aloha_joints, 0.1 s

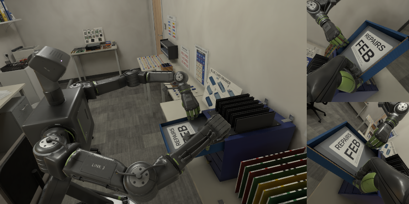R joints 83 33 -68 60 105 -78 -67, 611 -169 252, 16 0 -99, 3 100 0, 0, tips 15 39 124, 21 50 126, 4 51 125, -14 51 121, -28 49 109. L joints 91 20 -86 54 117 -68 -66, 617 54 250, 15 0 -99, 4 100 0, 0, tips 16 -38 123, 21 -49 124, 6 -49 123, -13 -49 121, -27 -49 110. Torso joints 445. Base. Camera 343 -702 834, 10 86 -50, 98 -17 -10
[1.588, 0.341, -1.504, 0.934, 2.040, -1.194, -1.156, 0.00, 0.016, -0.038, 0.123, 0.021, -0.049, 0.124, 0.006, -0.049, 0.123, -0.013, -0.049, 0.121, -0.027, -0.049, 0.110, 1.442, 0.570, -1.192, 1.048, 1.835, -1.356, -1.165, 0.00, 0.015, 0.039, 0.124, 0.021, 0.050, 0.126, 0.004, 0.051, 0.125, -0.014, 0.051, 0.121, -0.028, 0.049, 0.109, 0.445, 0.000, 0.000, 0.000]

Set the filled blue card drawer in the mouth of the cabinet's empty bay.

[1.588, 0.347, -1.503, 0.948, 2.028, -1.178, -1.156, 0.00, 0.019, -0.067, 0.108, 0.019, -0.030, 0.113, 0.005, -0.041, 0.119, -0.012, -0.047, 0.120, -0.027, -0.049, 0.110, 1.436, 0.578, -1.185, 1.071, 1.814, -1.336, -1.156, 0.00, 0.021, 0.077, 0.103, 0.019, 0.029, 0.116, 0.004, 0.045, 0.122, -0.011, 0.041, 0.116, -0.028, 0.049, 0.109, 0.446, 0.000, 0.000, 0.000]
